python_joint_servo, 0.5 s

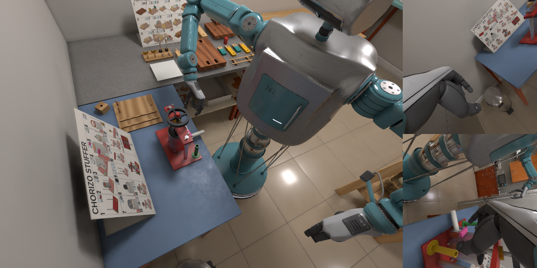R joints 49 96 -83 132 110 -20 -101, 311 -290 140, 49 6 -87, -12 99 0, 35, tips 15 13 124, 15 81 125, 6 44 74. L joints 91 82 -80 120 84 -59 14, 448 334 302, 0 1 -100, -90 43 0, 19, tips 15 -23 124, 16 -70 125, 6 -44 74. Torso joints 350. Base. Camera 754 120 840, -45 -33 -83, -70 71 10
right.servo_j([0.860, 1.671, -1.454, 2.299, 1.914, -0.357, -1.765])
right.gripper.move(0.035)
right.move_thumb(0.015, 0.013, 0.124)
right.move_index(0.015, 0.081, 0.125)
right.move_middle(0.006, 0.044, 0.074)
left.servo_j([1.589, 1.439, -1.391, 2.088, 1.460, -1.037, 0.241])
left.gripper.move(0.019)
left.move_thumb(0.015, -0.023, 0.124)
left.move_index(0.016, -0.070, 0.125)
left.move_middle(0.006, -0.044, 0.074)
torso.move(0.350)
base.move(0.000, 0.000, 0.000)

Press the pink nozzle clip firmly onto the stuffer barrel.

right.servo_j([0.801, 1.508, -1.408, 2.327, 0.741, -0.334, -0.413])
right.move_index(0.015, 0.082, 0.125)
right.move_middle(0.006, 0.044, 0.073)
left.servo_j([1.589, 1.439, -1.391, 2.087, 1.461, -1.036, 0.240])
left.gripper.move(0.018)
